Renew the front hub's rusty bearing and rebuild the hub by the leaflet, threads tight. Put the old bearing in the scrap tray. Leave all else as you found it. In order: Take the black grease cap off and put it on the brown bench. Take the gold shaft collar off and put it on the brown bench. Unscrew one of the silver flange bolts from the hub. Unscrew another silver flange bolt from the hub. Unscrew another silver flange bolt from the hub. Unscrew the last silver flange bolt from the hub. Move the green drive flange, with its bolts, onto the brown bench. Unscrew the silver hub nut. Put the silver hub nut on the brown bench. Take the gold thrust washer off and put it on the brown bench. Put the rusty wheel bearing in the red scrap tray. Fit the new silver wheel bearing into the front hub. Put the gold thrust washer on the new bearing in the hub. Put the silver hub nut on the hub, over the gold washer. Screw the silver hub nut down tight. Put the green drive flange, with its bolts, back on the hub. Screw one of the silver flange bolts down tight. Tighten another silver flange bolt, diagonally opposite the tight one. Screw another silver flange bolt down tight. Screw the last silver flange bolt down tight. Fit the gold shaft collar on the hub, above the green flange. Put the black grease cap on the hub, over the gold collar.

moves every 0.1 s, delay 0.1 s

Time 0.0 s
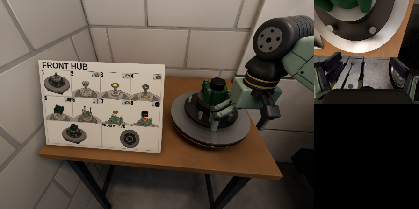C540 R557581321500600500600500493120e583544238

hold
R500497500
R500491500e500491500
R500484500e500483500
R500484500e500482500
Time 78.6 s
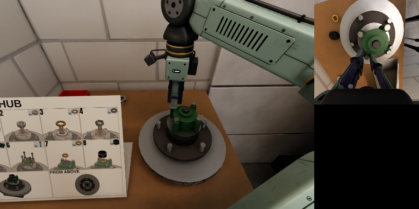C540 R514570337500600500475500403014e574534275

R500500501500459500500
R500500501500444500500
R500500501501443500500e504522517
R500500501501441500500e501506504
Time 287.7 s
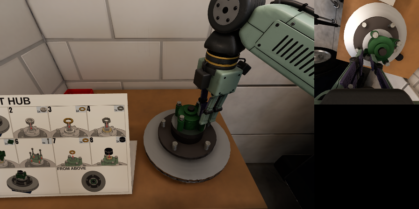C540 R533570323500600500459500591019e583545257

R500500500500444500500e499497497
R500500500500445500500e499497498
R500500500500444500500e501502501
R500500500500444500500e502506504
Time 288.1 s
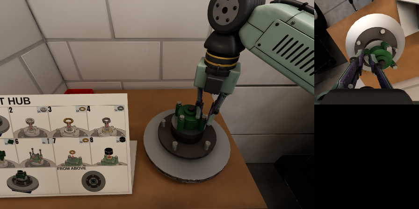C540 R533570323500600500405500532019e583544257

R500500500500447501488e504514511
R499500500500460501500
R500500500500480500500e501504503
R500500500500513499500e495482486
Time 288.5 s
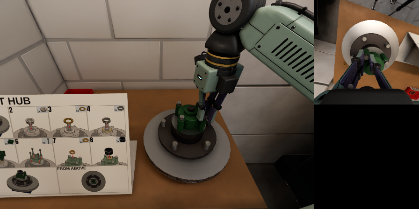C540 R533570323499600500405499468013e585549260

R500500500500541499500
R500500500500555500500e495485488
R501500500500558500500e498494495
R501500500500558500500e500500499
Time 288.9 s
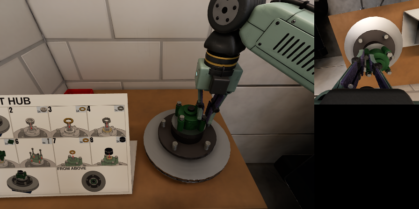C540 R533570323500600500403500525012e583542255

R500500500500558500500e500500500
R500500500500557500500e500501501
R500500499500558500500e500500500
R500500499500558500500e500500499
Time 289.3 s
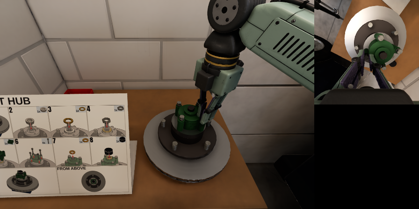C540 R533570323500600500454500589012e582542255

R500500499500557500500e501501500
R500500499500556500500e500500499
R500500499500558501500e500501500
R500500499500558501500e500500500
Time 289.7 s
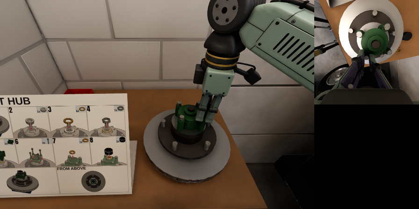C540 R533570323500600500535500594012e582542255

R499500499499555500500e500499500
R499500499499535500500
R499500499500514500500e500501501
hold
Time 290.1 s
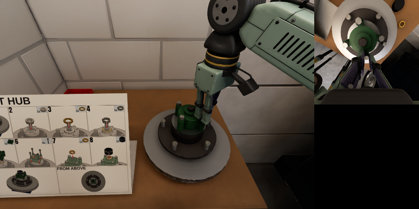C540 R533570323500600500583500556012e582541255

hold
R499500499499477501510e504510507
R499500499499454501507e504512509
R499500499500444500500e502506504
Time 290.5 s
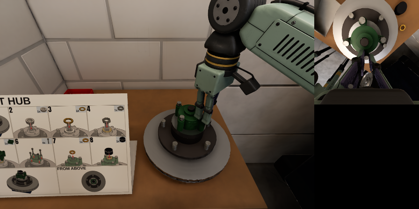C540 R533570323500600500571500571012e583543256

R499500499500443500500e500499499
R499500499500444500500e500499499
R499500499500443500500e501502501
R500500500500442500500e500500500
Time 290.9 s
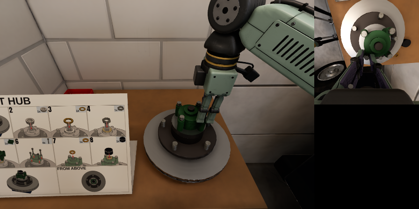C540 R533570323500600500497500600019e583544257

R500500500500445500500e500500500
R500500500500444500500e500500500
R500500500500445500500e500501501
R500500500500444500500e499498498
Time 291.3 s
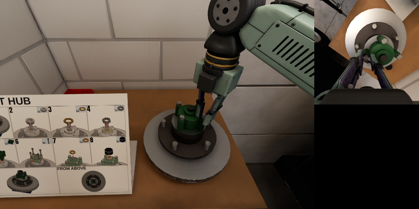C540 R533570323500600500426500567019e584545257

R500500500500444500500e500500500
R500500500500444500500e501503502
R500500500500448500488e504513510
R500500500500461500500
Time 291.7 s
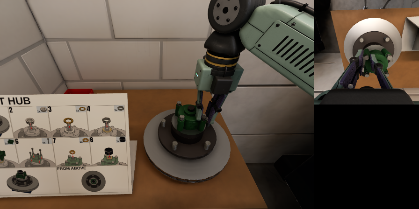C540 R533570323500600500400500493019e584545257

R500500500500480500500
R500501500500513500500e498491493
R500501500500541500500
R500501500500555500500
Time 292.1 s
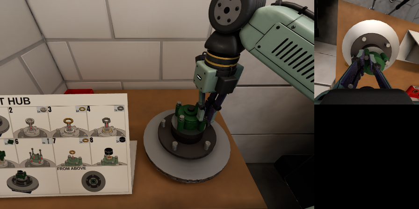C540 R533570323500600500401500484012e585548260

R501501500499558500500e494486489
R501501500499559500500e498496498
R500501500499559499500e500500501
R500501500500559499500e500501502
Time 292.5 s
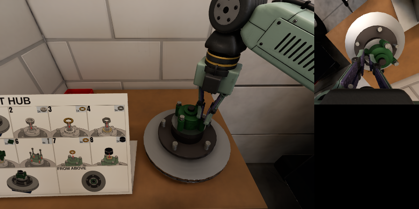C540 R533570323499600500422499562011e583542255

R500501499500558500500e500501501
R500501499499557500500e500499499
R500501499499557500500e500500501
R500501499499558500500e500500500
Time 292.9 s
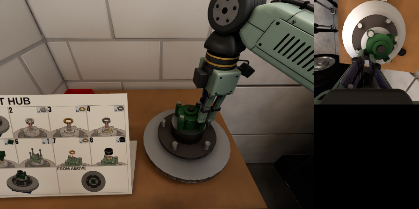C540 R533570324500600500494500600011e582542255

R500501499499557500500e501501501
R500501499499557500500e501501500
R499500499500553500500e500500500
R499500499500534500500
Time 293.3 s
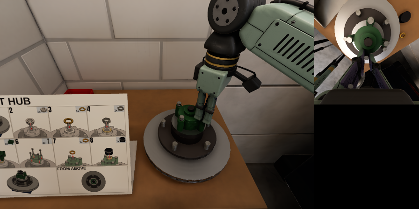C540 R533570324500600500570500571011e582542255

hold
R499500499499502501500
hold
hold
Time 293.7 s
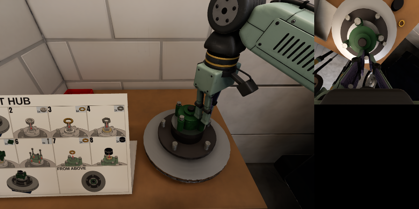C540 R533570323500600500583500555011e582541254

R499500499500477500510e505513509
R499500499500455500507e505515511
R499500499500444500500e502507506
R500500500500443500500e499498499
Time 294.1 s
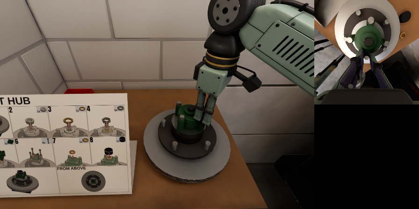C540 R533570323500600500555500584019e583544257

R500500500500444500500e500499499
R500500500499444500500e501502502
R500500500500445500500e500500501
R500500500500445500500e500500500
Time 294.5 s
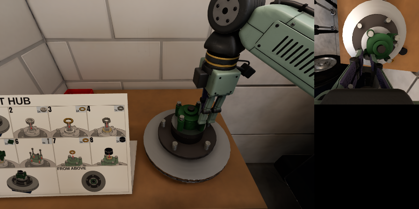C540 R533570323500600500477500597019e583545257

R500500500500444500500e500499499
R500500500500444500500e500501501
R500500500500444500500e499498498
R500500500500445500500e500500500
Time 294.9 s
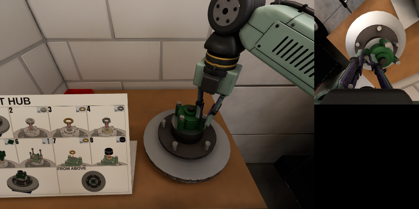C540 R533570323500600500414500551019e584545257

R500500500500444500500e501503502
R500500500500447500488e504513510
R500500500500461500500
R500500500500481500500
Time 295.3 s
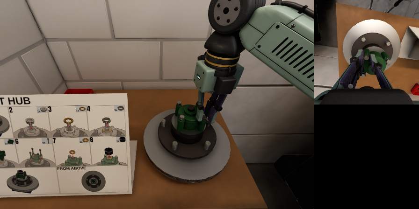C540 R533570323500600500403500476015e584547259

R500501500500513500500e498492494
R500501500500541500500e493475480
R500501500500556500500e492476482
R500501500500559500500e495487490
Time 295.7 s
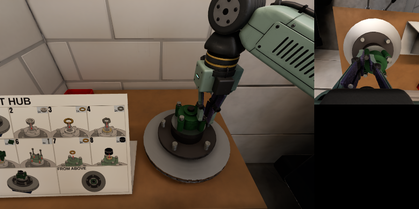C540 R533571323500600500400500504012e584545257

R500501500499558500500e498497498
R500501500499558500500e500500501
R500501500500557500500e501502501
R500501500500558500500e500500500
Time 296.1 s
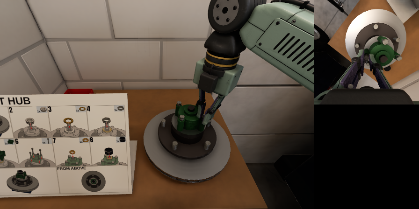C540 R533571323500600500437500577012e582542255

R500501500500558500500e500500500
R500501500500559500500e500501501
R500501500500557500500e500500500
R500501500500558500500e500501501
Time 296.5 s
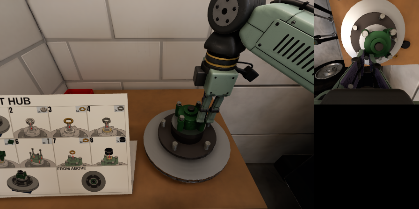C540 R533570323500600500515500599012e583542255

R500501500500558500500e500500500
R500501500500554500500e500501500
R500500500500535500500
hold
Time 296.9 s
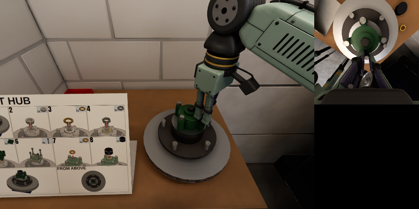C540 R533570323500600500580500559012e582542255

hold
hold
R500500499500478501510e505512509
R500500499500455500507e506515511
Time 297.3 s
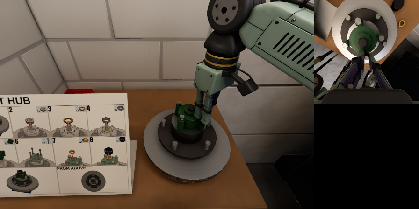C540 R533570323500600500582500557012e582541254

R500501500500444500500e503508506
R499500500500444500500e499498499
R499500500500445500500e499497498
R500500500500445500500e501502502
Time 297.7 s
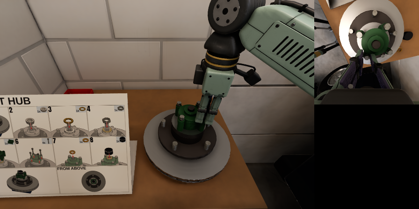C540 R533571323500600500517500599019e584545257

R501500500500443500500e500501501
R500500500500444500500e500500500
R500500500500445500500e500499499
R500500500500445500500e500500500
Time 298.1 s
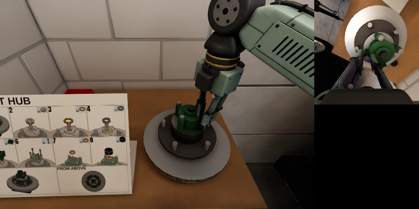C540 R533571323500600500440500580019e584545257

R500500500500444500500e499498498
R500500500500445500500e500501500
R500500500500445500500e501503502
R500500500500448500488e504513510
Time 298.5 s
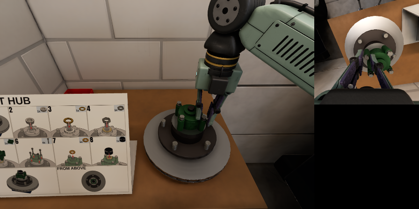C540 R533570323500600500401500512019e583544257

R500500500500462500500
R500500500500481500500
R500500500500513500500e498491493
R500500500500541500500e493474479
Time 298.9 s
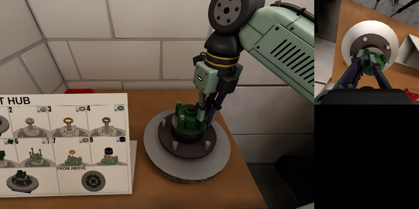C540 R533570323500600500405500469012e585550261

R500500500500555500500e493477482
R501500500500558500500e495488490
R501500500500558500500e498497498
R501500500499558500500e500499500
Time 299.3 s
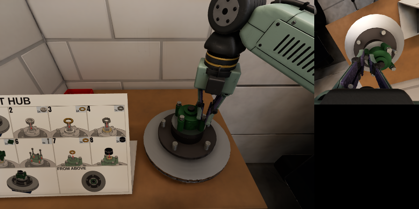C540 R533571323500600500410500544012e583542255

R500500500499558500500e500500501
R500500499500557500500e500500500
R500500499500558500500e500500499
R500500499499559500500e500500501
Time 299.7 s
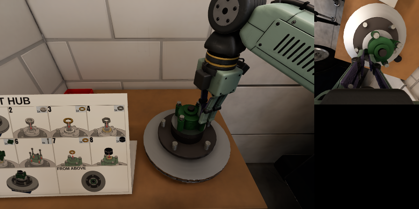C540 R533571323500600500474499596012e583542255

R500500499499557500500e500500500
R500500499499557500500e500501501
R500500499500557500500e500500500
R499500499500555500500e500500500
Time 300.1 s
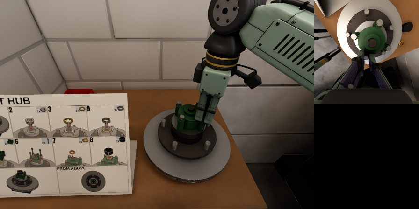C540 R533571324500600500553500585012e583542255

R499500499500536500500
hold
hold
hold
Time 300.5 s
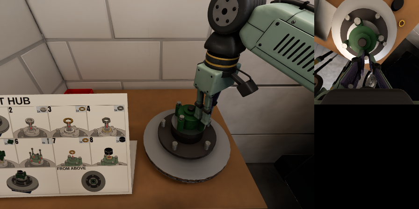C540 R533571323500600500583500555012e582541254

R499500499499477500510e505512510
R499500499499455500507e505513511
R499500500500445501500e502507505
R499500500500444500500e500499498
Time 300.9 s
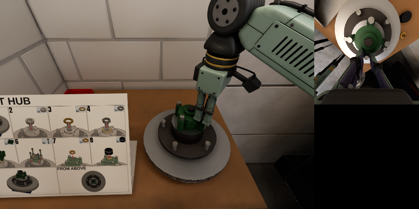C540 R533571323500600500554500584019e583545257

R500500500500444500500e500499499
R500500500500444500500e501502501
R500500500500445500500e500500500
R500500500500445500500e500500500
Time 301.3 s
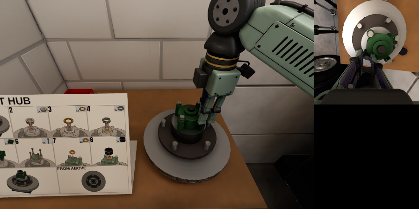C540 R533571323500600500477500597019e584545257

R500500500500443500500e500499499
R500500500500444500500e500500500
R500500500500445500500e499498498
R500500500500445500500e500500500
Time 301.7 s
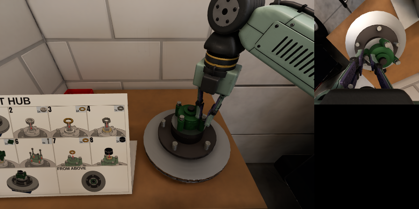C540 R533571323500600500413500550019e583545257

R500500500500445500500e502504502
R500500500500447500488e504513510
R500500500500461500500
R500500500500480500500
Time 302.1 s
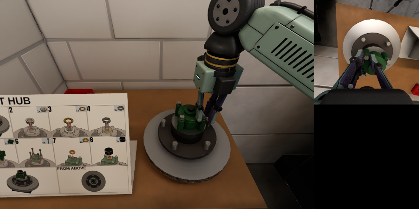C540 R533571323500600500403500476017e584547259

R500500500500510500500e499494495
R500500500500534500500e494478483
R500500500500546500500
R500500500500548500500e495485488
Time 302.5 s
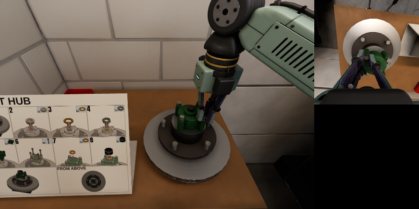C540 R533571323500600500400500498012e584546258

R500500500500548500500e498494495
R500500500500549500500e500500500
R500500499499547500500e500501501
R500500499499544500500e499498499
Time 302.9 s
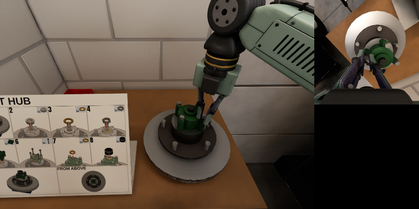C540 R533571323500600500422500563012e583542255

R500500499500529500500
R500500499500512500500
hold
hold
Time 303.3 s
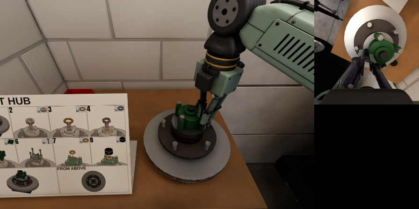C540 R533571323500600500448500585012e582541254

R500500499499522500500e502505504
R500500499499542500500e502505504
R500500499500533500500
R500500499500514500500e501501500
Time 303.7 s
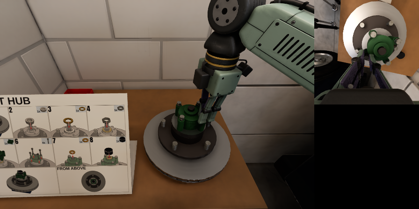C540 R533571323500600500481500598012e582542255

hold
hold
R500500499500523500500e499499500
R500500499499542500510e499498499
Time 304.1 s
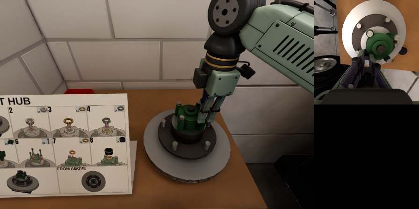C540 R533571323500600500490500600011e583543255

R500500499499533500508
R499500500500513500500
hold
R500498500
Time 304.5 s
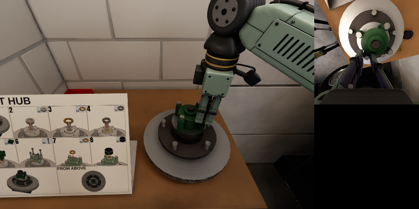C540 R533571323500600500528500596019e582541254

R500489500e500502507
R498480502500501500500e498499512
R491482509500504500500e495496520
R483491517500508500500e492491524
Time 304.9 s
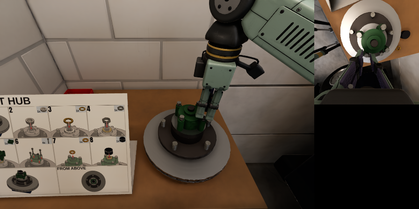C540 R533565324500600500530500596019e582541257

R475499524500512500500e489491531
R472502527500514500500e487493535
R473502526500514500500e486492531
R477502522500514500500
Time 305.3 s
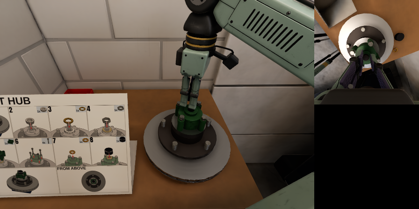C540 R522564334500600500546500589019e578538269

R486501513501523500500e491490510
R496500504501533500500e497496501
R501500500501538500500e500498497
R500501500500537501500e501501498
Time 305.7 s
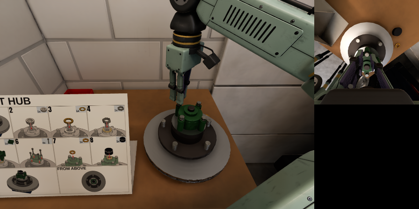C540 R518565339500600500575500566019e574534275

R500507500500524501500
R500512500
R500512500
R500508500
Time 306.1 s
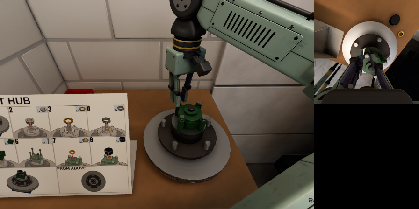C540 R517568339500600500591500542019e574535274

R500504500
hold
hold
R500500500500500500487
hold
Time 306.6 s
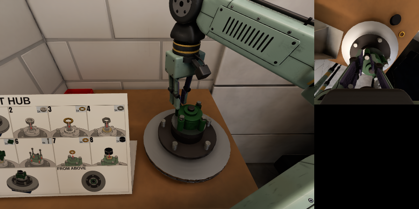C540 R517570339500600500591500542019e575536274

hold
hold
R499500499
hold
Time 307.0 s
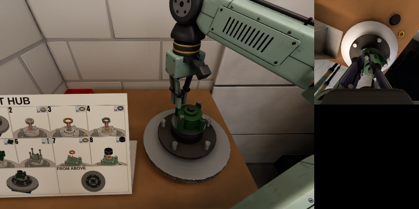C540 R518570339500600500591500542012e575536274

hold
hold
R499500499500510500500
R499500499500529500500e499498499
